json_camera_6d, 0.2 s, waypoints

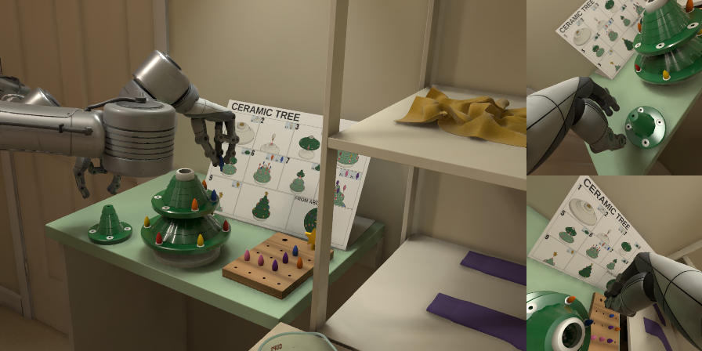R -95 -39 1301, 19 95 26, 74 -31 59, 2, tips 17 40 135, 26 55 136, 6 60 135, -11 47 60. L -384 34 1400, -2 93 36, -82 19 -53, 44, tips 14 -21 134, 25 -81 135, 7 -81 135, -11 -44 71. Base. Camera 655, 2 -93 -36
{"right": {"position": [-0.095, -0.039, 1.301], "rotation": [-0.643, -0.084, 0.762, 0.743, -0.310, 0.593], "gripper": 0.002, "thumb": [0.017, 0.040, 0.135], "index": [0.026, 0.055, 0.136], "middle": [0.006, 0.060, 0.135], "ring": [-0.011, 0.047, 0.060]}, "left": {"position": [-0.384, 0.034, 1.400], "rotation": [0.566, 0.308, -0.765, -0.824, 0.191, -0.533], "gripper": 0.044, "thumb": [0.014, -0.021, 0.134], "index": [0.025, -0.081, 0.135], "middle": [0.007, -0.081, 0.135], "ring": [-0.011, -0.044, 0.071]}, "base": [0.000, 0.000, 0.000]}

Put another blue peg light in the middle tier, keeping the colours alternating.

{"right": {"position": [-0.145, -0.046, 1.316], "rotation": [-0.651, -0.083, 0.755, 0.737, -0.307, 0.602], "gripper": 0.000, "thumb": [0.017, 0.052, 0.131], "index": [0.025, 0.054, 0.134], "middle": [0.006, 0.055, 0.133], "ring": [-0.011, 0.047, 0.060]}, "left": {"position": [-0.383, 0.033, 1.400], "rotation": [0.566, 0.308, -0.765, -0.824, 0.191, -0.533], "gripper": 0.044, "thumb": [0.014, -0.020, 0.134], "index": [0.025, -0.081, 0.135], "middle": [0.007, -0.081, 0.135], "ring": [-0.011, -0.044, 0.071]}, "base": [0.000, 0.000, 0.000]}
